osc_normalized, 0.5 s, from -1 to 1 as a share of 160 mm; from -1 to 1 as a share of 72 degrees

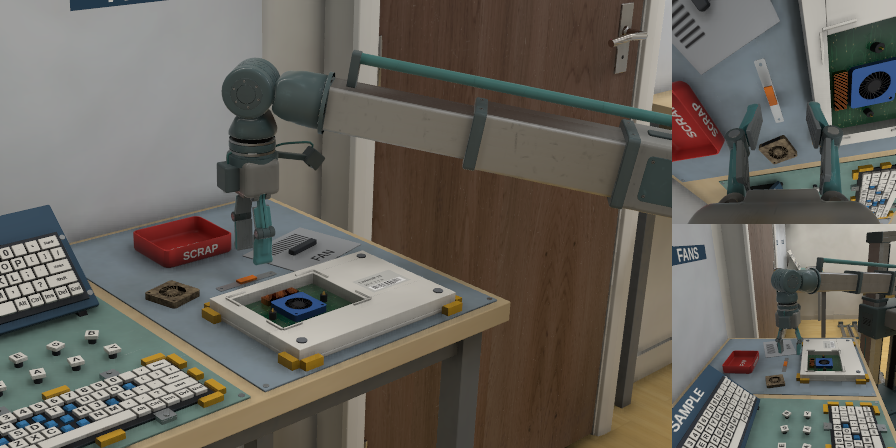R 195 -783 60, 0 0 -100, 68 74 1, 50. Base. Camera 1542 -230 653, -89 -29 -36, -31 95 2

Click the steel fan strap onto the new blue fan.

[-0.032, -0.048, -0.032, 0.003, -0.002, 0.076, -0.04, 0.000, 0.000, 0.000]
